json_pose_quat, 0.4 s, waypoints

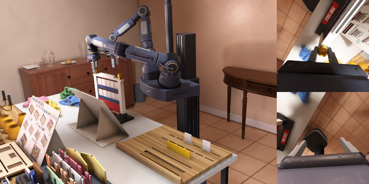R 269 -412 297, 0 0 -100, -52 -85 0, 110. L 485 -189 319, 0 -1 -100, 64 77 0, 31. Base. Camera 865 1779 737, -32 -90 -29, -93 35 -7
{"right": {"position": [0.269, -0.412, 0.297], "rotation": [0.000, -0.962, 0.273, 0.000], "gripper": 0.110}, "left": {"position": [0.485, -0.189, 0.319], "rotation": [0.004, 0.340, 0.941, -0.003], "gripper": 0.031}, "base": [0.000, 0.000, 0.000]}

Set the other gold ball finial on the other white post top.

{"right": {"rotation": [0.000, -0.962, 0.273, -0.001]}, "left": {"position": [0.485, -0.189, 0.317], "rotation": [0.001, 0.064, 0.998, -0.001], "gripper": 0.042}, "base": [0.000, 0.000, 0.001]}
